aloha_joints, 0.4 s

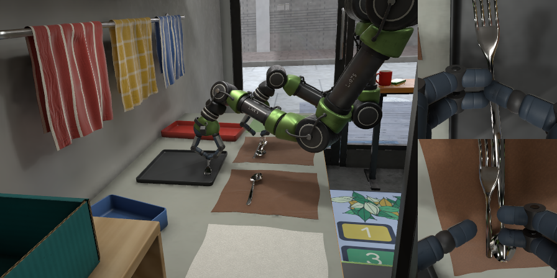R joints -7 -9 130 -5 -82 -172, 443 -185 56, -1 0 -100, -100 2 1, 18, tips 0 -18 130, 12 17 131, -12 17 130. L joints -29 23 86 -24 -79 -157, 594 9 32, -5 17 -98, 100 0 -5, 0, tips 0 6 128, 12 -5 130, -12 -5 129. Torso joints 549. Base. Camera 301 1139 515, 23 -91 -33, -97 -23 -6
[-0.502, 0.399, 1.505, -0.422, -1.385, -2.736, 0.00, 0.000, 0.006, 0.128, 0.012, -0.005, 0.130, -0.012, -0.005, 0.129, -0.128, -0.148, 2.266, -0.095, -1.430, -3.010, 0.14, 0.000, -0.018, 0.130, 0.012, 0.017, 0.131, -0.012, 0.017, 0.130, 0.549, 0.000, 0.000, 0.000]

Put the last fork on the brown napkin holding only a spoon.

[-0.485, 0.367, 1.505, -0.385, -1.283, -2.700, 0.00, 0.000, 0.004, 0.128, 0.012, -0.003, 0.129, -0.012, -0.003, 0.129, -0.128, -0.148, 2.266, -0.095, -1.430, -3.010, 0.14, 0.000, -0.018, 0.130, 0.012, 0.017, 0.131, -0.012, 0.016, 0.130, 0.549, 0.000, 0.000, 0.000]
